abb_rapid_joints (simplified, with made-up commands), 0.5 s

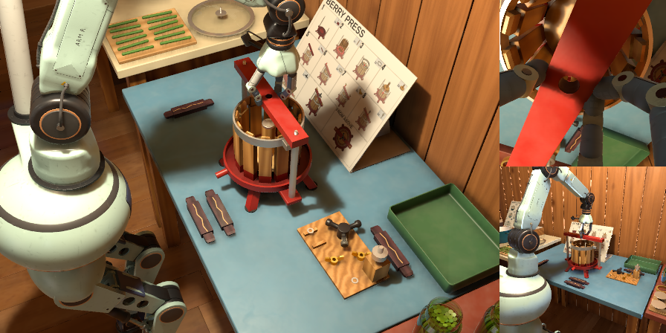R joints 13 11 104 4 58 -11, 425 -88 263, -3 3 -100, 100 -7 -3, 28, tips 0 -39 146, 12 10 141, 3 10 145. Torso joints 253. Base. Camera -53 -998 1136, 28 62 -73, 91 -42 -1
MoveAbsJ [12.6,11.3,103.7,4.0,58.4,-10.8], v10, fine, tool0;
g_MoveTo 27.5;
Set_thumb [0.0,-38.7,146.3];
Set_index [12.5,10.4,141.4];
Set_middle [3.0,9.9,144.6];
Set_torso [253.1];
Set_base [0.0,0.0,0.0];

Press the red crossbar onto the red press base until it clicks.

MoveAbsJ [12.4,13.1,104.9,4.1,55.8,-10.9], v30, fine, tool0;
g_MoveTo 12.9;
Set_thumb [0.0,2.2,127.2];
Set_index [-13.0,-7.4,120.3];
Set_middle [28.0,-24.0,107.6];
Set_base [0.0,-0.1,0.0];
